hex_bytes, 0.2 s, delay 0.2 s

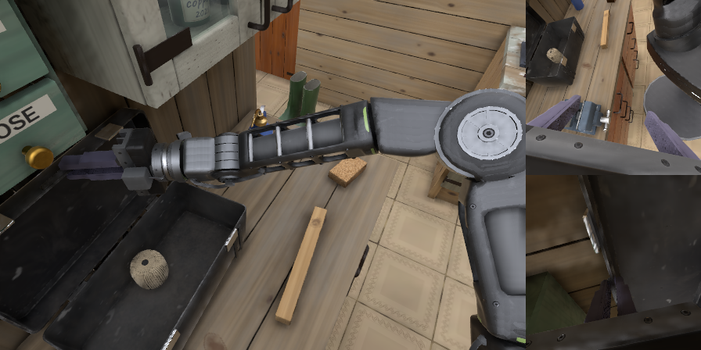R -318 373 342, -100 5 -2, 6 100 -3, 12. L 19 408 -262, -2 78 62, 78 40 -48, 110. Camera 707, -1 76 66, 100 1 0

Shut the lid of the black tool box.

77180F6E58368067DEEAA800800800800800800000
